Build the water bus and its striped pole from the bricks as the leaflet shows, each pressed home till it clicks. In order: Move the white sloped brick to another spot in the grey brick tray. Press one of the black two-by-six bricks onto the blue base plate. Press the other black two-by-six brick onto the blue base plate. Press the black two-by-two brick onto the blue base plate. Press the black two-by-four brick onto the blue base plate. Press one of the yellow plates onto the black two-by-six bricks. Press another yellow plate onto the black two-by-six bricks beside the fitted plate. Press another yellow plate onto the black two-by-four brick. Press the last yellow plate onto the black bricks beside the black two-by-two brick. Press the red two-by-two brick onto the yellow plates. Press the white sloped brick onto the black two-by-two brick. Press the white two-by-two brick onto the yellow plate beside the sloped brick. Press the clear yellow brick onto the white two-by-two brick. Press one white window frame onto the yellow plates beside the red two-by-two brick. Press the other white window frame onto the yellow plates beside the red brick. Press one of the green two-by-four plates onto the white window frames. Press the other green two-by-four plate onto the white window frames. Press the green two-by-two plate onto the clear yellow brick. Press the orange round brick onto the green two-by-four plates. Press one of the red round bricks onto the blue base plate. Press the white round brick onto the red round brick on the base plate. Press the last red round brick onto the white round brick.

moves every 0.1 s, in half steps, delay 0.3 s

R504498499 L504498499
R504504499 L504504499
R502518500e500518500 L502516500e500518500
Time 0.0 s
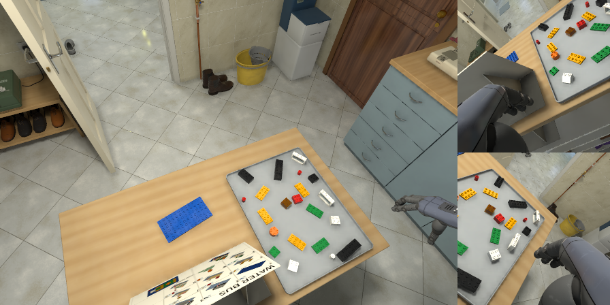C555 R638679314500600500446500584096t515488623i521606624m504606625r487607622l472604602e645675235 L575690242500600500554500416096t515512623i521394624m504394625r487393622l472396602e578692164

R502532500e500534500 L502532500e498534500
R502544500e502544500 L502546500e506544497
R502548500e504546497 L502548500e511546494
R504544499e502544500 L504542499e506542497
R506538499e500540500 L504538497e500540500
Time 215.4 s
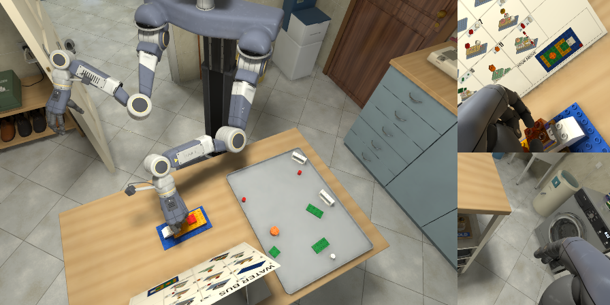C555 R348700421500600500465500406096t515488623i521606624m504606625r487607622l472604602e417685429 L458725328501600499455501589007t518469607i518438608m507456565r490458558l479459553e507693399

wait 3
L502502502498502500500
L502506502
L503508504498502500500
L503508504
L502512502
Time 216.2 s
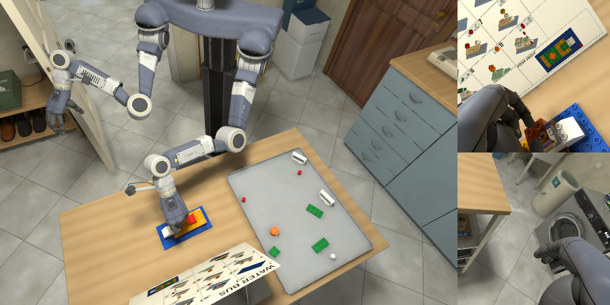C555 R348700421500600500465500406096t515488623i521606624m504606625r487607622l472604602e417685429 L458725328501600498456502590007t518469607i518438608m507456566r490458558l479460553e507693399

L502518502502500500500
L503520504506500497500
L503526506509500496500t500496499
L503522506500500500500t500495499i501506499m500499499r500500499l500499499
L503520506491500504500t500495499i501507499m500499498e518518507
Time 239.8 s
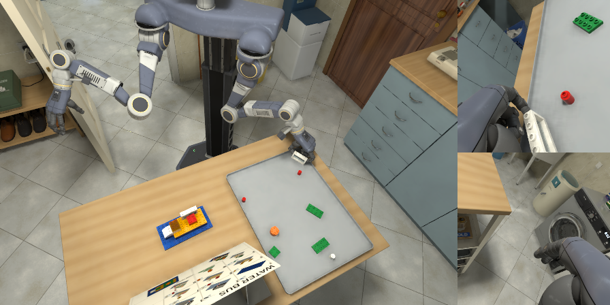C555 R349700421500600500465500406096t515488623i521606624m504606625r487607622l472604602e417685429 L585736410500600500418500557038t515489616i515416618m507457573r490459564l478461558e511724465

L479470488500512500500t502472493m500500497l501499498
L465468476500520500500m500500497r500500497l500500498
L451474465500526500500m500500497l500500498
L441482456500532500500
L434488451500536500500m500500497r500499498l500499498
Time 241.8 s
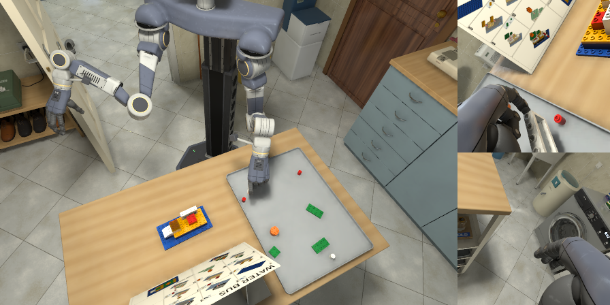C555 R349700421500600500465500406096t515488623i521606624m504606625r487607622l472604602e417685429 L526723366500600500514500599038t515489617i515417618m507455563r490457556l478458551e537724449

L434490451500538502500e526470432
L433490449498536500500e520468431
L432492450498536500500e508466433
L432492452498538502500e500462433
L432490450498538502500
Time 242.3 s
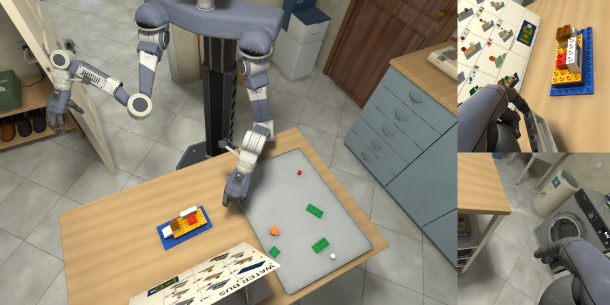C555 R349700421500600500465500406096t515488623i521606624m504606625r487607622l472604602e417685429 L507721352501600501548499588038t515489617i515417618m507455563r490457556l478458551e544718431

L434492451498536502500
L436492453498534500500
L441494456498532500500
L448498463498528502500
L458506471498522502500
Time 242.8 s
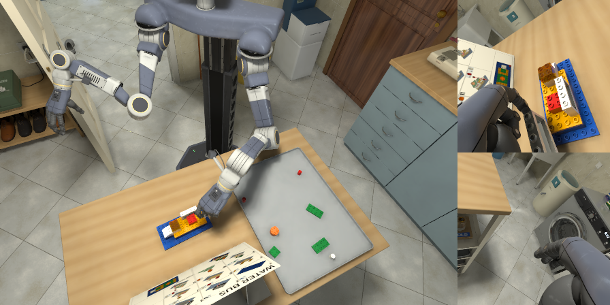C555 R349700421500600500465500406096t515488623i521606624m504606625r487607622l472604602e417685429 L487719338500600501575499566038t515489617i515417618m507455563r490457556l478458551e544707412

L470516479498516500500
L483518487498510500500
L493516495
L500510500
L503504504
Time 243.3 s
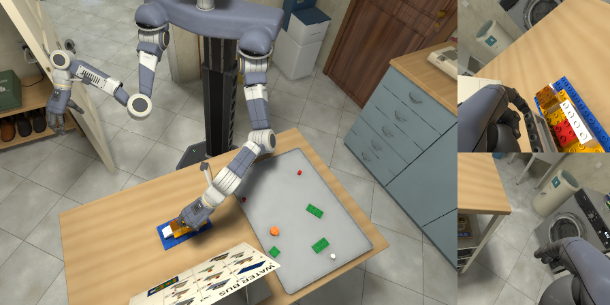C555 R348700421500600500465500406096t515488623i521606624m504606625r487607622l472604602e417685429 L475721329500600500588500548038t515489617i515417618m507455563r490457556l478458551e537698401

hold
hold
hold
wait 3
L501508506494500503500
L503516507489498506500
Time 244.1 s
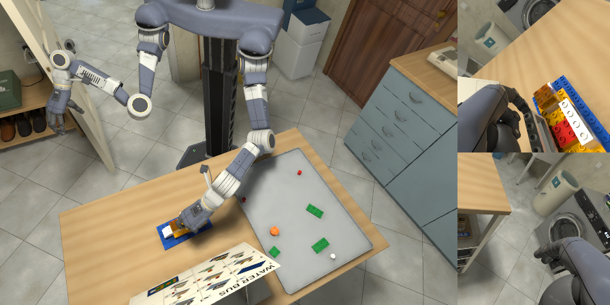C555 R349700421500600500465500406096t515488623i521606624m504606625r487607622l472604602e417685429 L475723329500600500588500547038t515489617i515417618m507455563r490457556l478458551e536698401

L503518506
L501516504
L499514504
L499512504
L500512502
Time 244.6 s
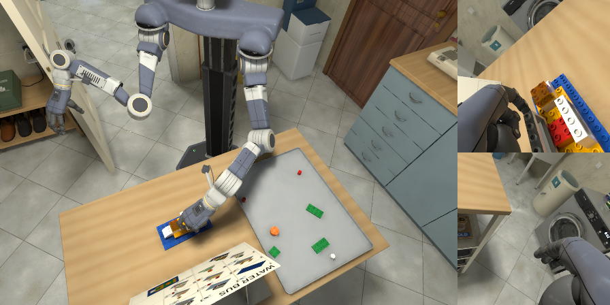C555 R349700421500600500465500406096t515488623i521606624m504606625r487607622l472604602e417685429 L475727329497600495588505548038t515489617i515417618m507455563r490457556l478458551e537702405

L501516504
L501518504503500495500
L501524506505500493500
L503524506502500502500
L503518506498500509500
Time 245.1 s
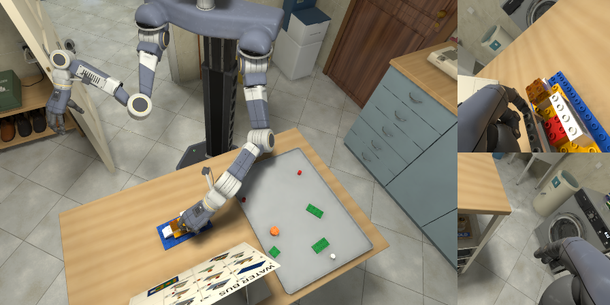C555 R349700421500600500465500406096t515488623i521606624m504606625r487607622l472604602e417685429 L475730329497600494588505548038t515489616i515417618m507455563r490457556l478458551e537703406

L503508504
L500498502502500498500t503472496
L500498502501500496500
hold
hold
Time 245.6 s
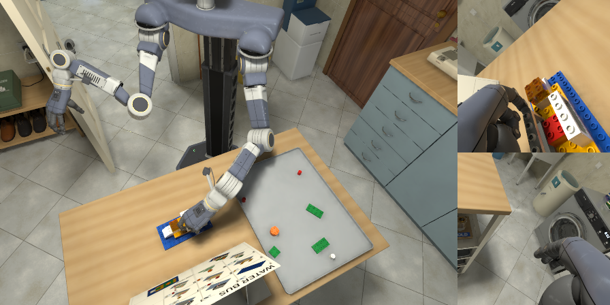C555 R349700421500600500465500406096t515488623i521606624m504606625r487607622l472604602e418685429 L475730329496600494587507548038t514489616i515417617m507455563r490457556l478458551e537704407

Lt502478497i503522495
Lt501493499i501508499
Lt500501501i500500501
Lt500502504i500498504
Lt500503506i500498506
Lt495502506i500498506
Lt501502504i500499504
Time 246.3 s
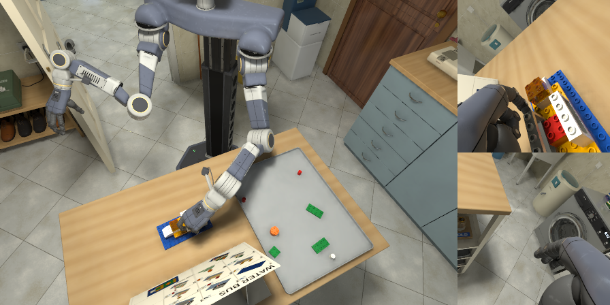C555 R348700421500600500465500406096t515488623i521606624m504606625r487607622l472604602e417685429 L475730329497600494588505548040t515490617i515416618m507455563r490457556l478458551e537704406

L500496502t503502502i500498502m500501505r500502503l500500502
Lt505502501m500501506r500502506l501502505
L500494502t501502500i500498500m500500506r500502506l500501503
L500490502t499502500m500500506r500500503l501502505
L500482502m500501505r500500502l500501504
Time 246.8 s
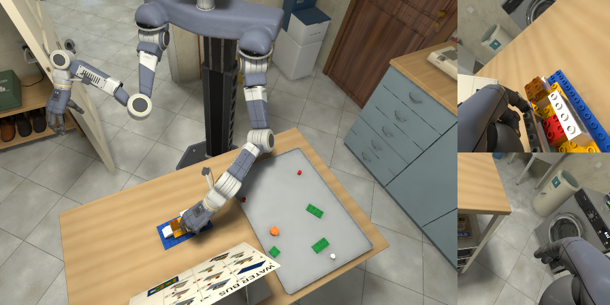C555 R349700421500600500465500406096t515488623i521606624m504606625r487607622l472604602e417685429 L475730329497600494588505548045t515494624i515412625m507455564r490458557l478458552e537704406

L500476502m500501504r500500502l501501503
L500470502r500500502l500500502
L500468502r500500502e505484485
L500474502r500500502
L502482502
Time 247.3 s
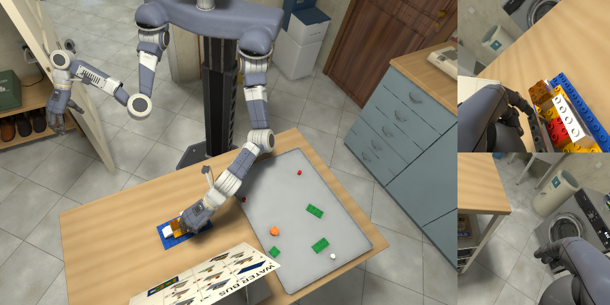C555 R349700421500600500465500406096t515488623i521606624m504606625r487607622l472604602e417685429 L475727329497600494588505548048t515497625i515410625m507457573r490460563l478461558e537703405

Lr500500501
L500496502
hold
hold
L505492503t500500499i500502496
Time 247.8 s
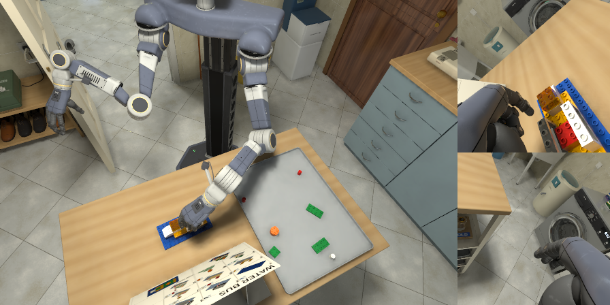C555 R349700421500600500465500406096t515488623i521606624m504606625r487607622l472604602e417685429 L475721329497600494588505548048t515497625i515410625m507457574r490460566l478461559e538700403

L513488506500496500500t501495494i501511482
L535490512500488500500t501489487i501511483
L554500518502480500500t500489484i501509488
L575508520502472500500t500490487i501510497
L587512520500466500500t501490493i501510499
L591512519500464500500t501491498i501505500
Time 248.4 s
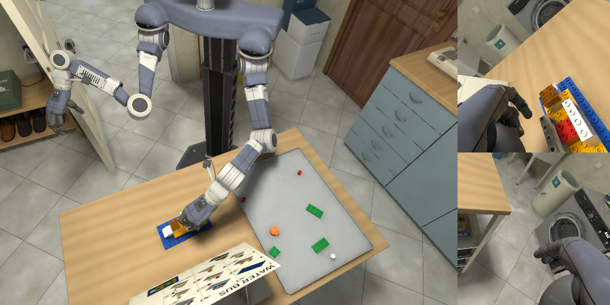C555 R348700421500600500465500406096t515488623i521606624m504606625r487607622l472604602e417685429 L479720330497600494586505552036t516490619i516421611m507457574r490460566l478461560e540701405

L592512515502464500500t501491500i500505500
L592514511502464500500t500498499i501505498m500500499r500500499l501500499
L591514509502464500500t499503500i500503500m500500501r500500501l501500500
L591512507502464500500t500500499m500500501e514512532
L592512503502464498500t501497500r500500501
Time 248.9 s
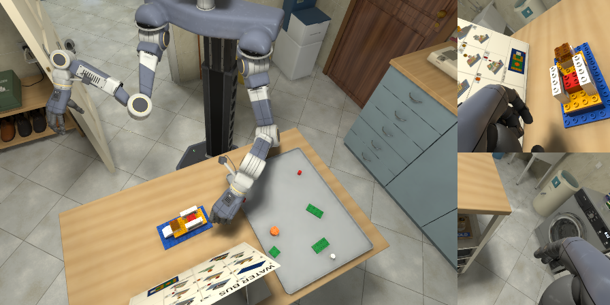C555 R349700421500600500465500406096t515488623i521606624m504606625r487607622l472604602e417685429 L502723335499600495565505575016t517475607i517432608m507457574r490460566l478461560e546711418

L591514499502464498500
L591514495502464500500t500494498i501507497m500500498r500500498l500500499
L588514494500464500500t500499500i500500499m499500500r500500499l500501500
L590512489500464500500i500498500
L589512487502464500500m500500501r500500501l500500501
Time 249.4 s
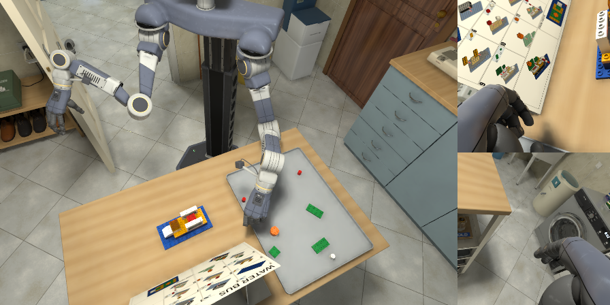C555 R349700421500600500465500406096t515488623i521606624m504606625r487607622l472604602e417685429 L528727336501600496536503593012t517473606i517435608m507457575r490460566l479461559e549715427

L588512483500464500500
L588512479500464500500e518488488
L587512477500464500500
L589512473500464500500
L586512470500464500500
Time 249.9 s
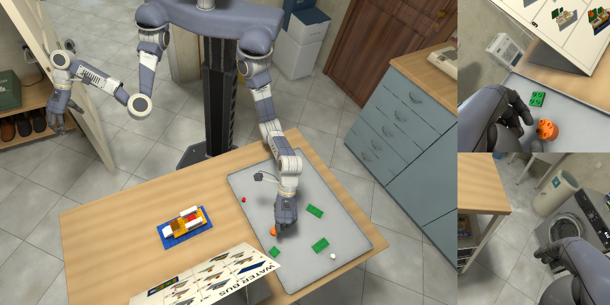C555 R349700421500600500465500406096t515488623i521606624m504606625r487607622l472604602e417685429 L552731332501600498501502600011t517472606i518434607m506457574r490460566l479461560e551715429

L584512468500466498500
L583514466500466498500
L573516466500470500500
L562520470500474500500
L543526480500480500500
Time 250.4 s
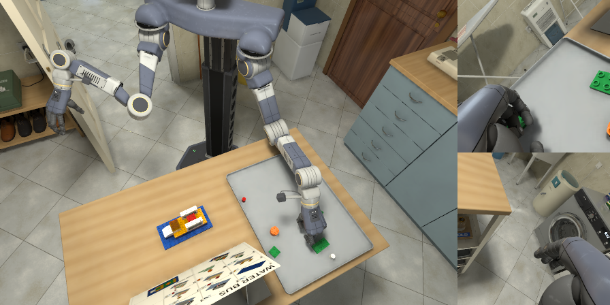C555 R349700421500600500465500406096t515488623i521606624m504606625r487607622l472604602e417685429 L577735324501600499468501595011t517472606i518434607m506457574r490460566l479461560e556709422

L526528487498488498500
L511522494
L502514500
L498506502500500500500
hold
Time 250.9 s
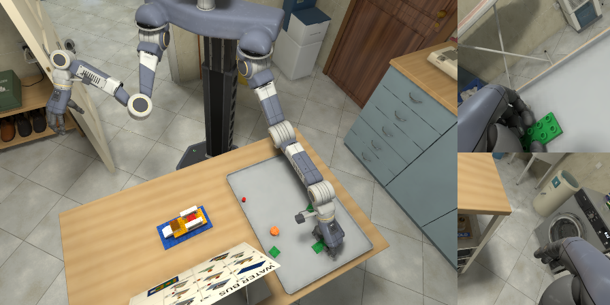C555 R349700421500600500465500406096t515488623i521606624m504606625r487607622l472604602e417685429 L592742316501600500448501585011t517472606i518434607m506457574r490460566l479461560e558702414

hold
Lt500496501
hold
Lt500499500i500501500
Lt500497498i500504498m500500498r500500498l500500498
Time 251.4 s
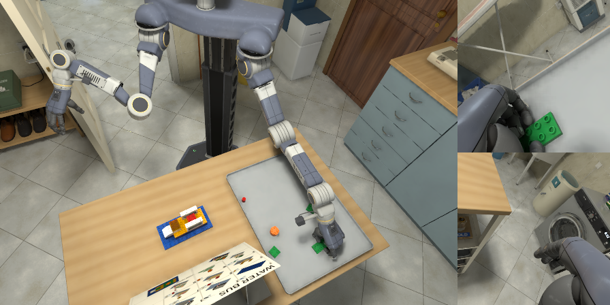C555 R349700421500600500465500406096t515488623i521606624m504606625r487607622l472604602e417685429 L592744316501600499448501585011t517472606i518434607m506457574r490460566l479461560e558702414

Lt501496498i501505498m500500497r500500497
Lt500497499i500503499m500500497l501500497
Lt500496499i500502500m500500497r500500497
L500492502i500503500m500500497r500500497l501500497
L500484502t501495499i501504499m500500497r500500497
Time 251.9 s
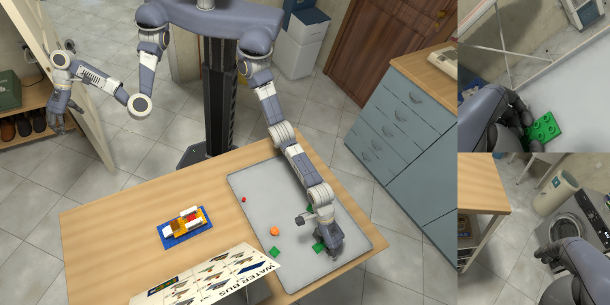C555 R349700421500600500465500406096t515488623i521606624m504606625r487607622l472604602e417685429 L592744316501600499448501585008t517470605i518437606m506457573r490460565l479461558e558702414

L498466502t501494498i501506498m500500497r500500497l500500498
L493450503500502500500m500500497r500500497l500500498e512490498
L477436506500508500500m500500497l500499498
L457432508500516500500t500497499i500503499m500500497r500499498l500499498
L431440511500526500500m500499498
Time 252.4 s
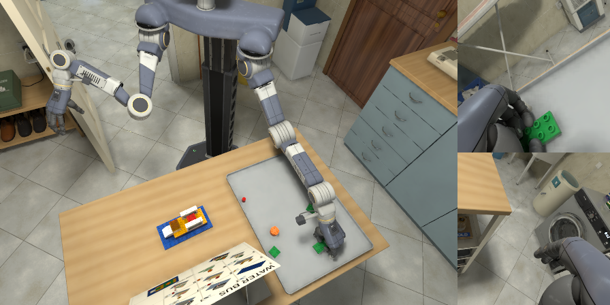C555 R349700420500600500465500406096t515488623i521606624m504606625r487607622l472604602e417685429 L592741316501600499448501585007t518469606i518437607m506457568r490460560l479461555e558702414

L413454512500532500500t500496498i501504498r499498499l500499499
L403468514500536500500
L403476516500538500500t500495498i501505498m500499499r499499499l500499499
L405482516500536502500t500494497i501506497r500499499
L405484514500536502500t500493497
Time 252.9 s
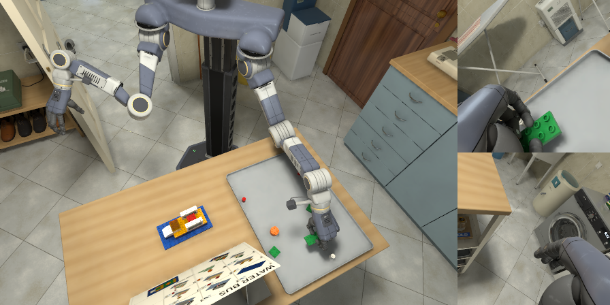C555 R349700421500600500465500406096t515488623i521606624m504606625r487607622l472604602e417685429 L578725318501600499464501593007t518469606i518437607m506456564r490459558l479460552e558703415

L407488515502536500500t500494498r500499499e492504500
L407486515502536500500t500497499i500503499
L407486513500536502500m500500501r500500501
L407486513500536502500m500501502l500500501
L407486515500536500500
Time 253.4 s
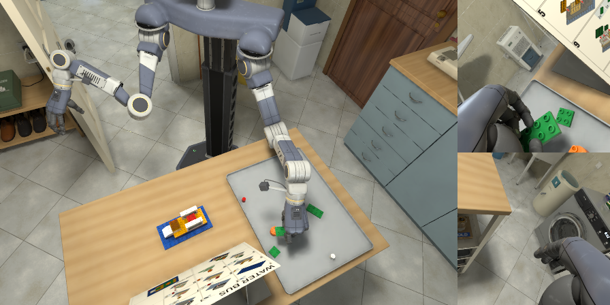C555 R349700421500600500465500406096t515488623i521606624m504606625r487607622l472604602e417685429 L552720321501600499498501600007t517469606i518437607m506455563r490458556l478459551e554706416

L409484515500536500500r500500501l501501501
L409486515500536502500m500500501l501501501
L407486513500536502500
L407484513500536500500e485484476
L409484513500536500500e485482474
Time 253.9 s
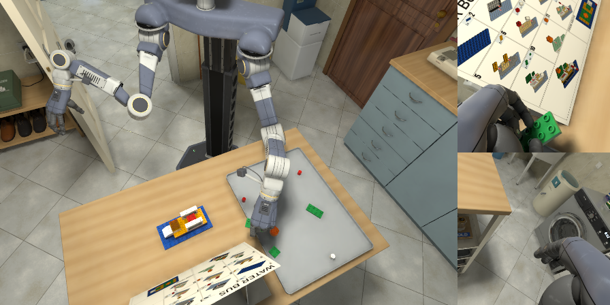C555 R349700421500600500465500406096t515488623i521606624m504606625r487607622l472604602e417685429 L526717325501600499533501595007t517469606i518437607m506456565r490458557l478459552e550706414

L409486515500536500500e479484473
L407486515500536502500e474482470
L407488513500536502500e472480471
L407490513500536500500
L409496515500534500500
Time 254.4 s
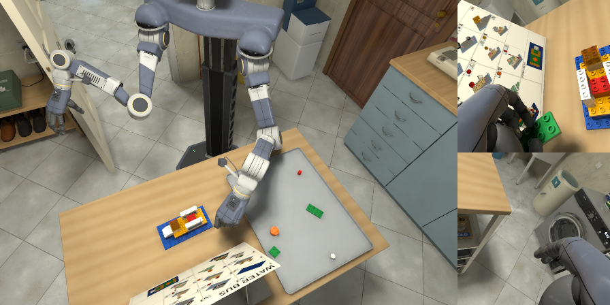C555 R349700421500600500465500406096t515488623i521606624m504606625r487607622l472604602e417685429 L500713328500600499563501578007t517469606i518437607m506456566r490458558l479459553e545702407

L415508514498532502500
L435526510498526502500
L457540508500518500500
L479542506
L493538503i501503498
